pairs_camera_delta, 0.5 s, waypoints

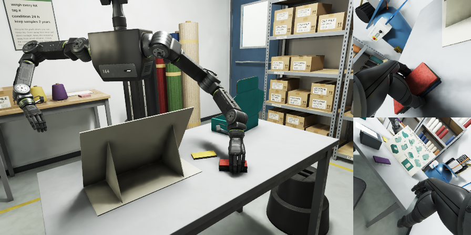R -630 51 1050, 15 97 20, 74 2 -67, 73, tips 13 -3 105, 17 82 106, 3 82 105, -10 82 102, -23 82 89. L 229 199 921, 5 96 29, 24 -29 93, 52, tips 13 -4 104, 18 -70 105, 4 -69 105, -11 -68 102, -23 -67 92. Base. Camera 1281, -5 -96 -29

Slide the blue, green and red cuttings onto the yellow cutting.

R: position x=+0 y=+0 z=-1 rotation rx=-0.1 ry=+0.4 rz=+0.0 thumb thumb_x=+0 thumb_y=+0 thumb_z=+0 middle middle_x=+0 middle_y=+1 middle_z=+0 ring ring_x=+0 ring_y=+0 ring_z=+0 little little_x=+0 little_y=+0 little_z=+0 | L: position x=+0 y=+1 z=+0 rotation rx=+0.2 ry=+0.0 rz=+0.0 grip=-18 thumb thumb_x=+0 thumb_y=-19 thumb_z=-1 index index_x=+0 index_y=+10 index_z=-1 middle middle_x=+0 middle_y=+4 middle_z=+0 little little_x=+0 little_y=+1 little_z=+0 | base forward=+0 left=+0 turn_left=-0.1
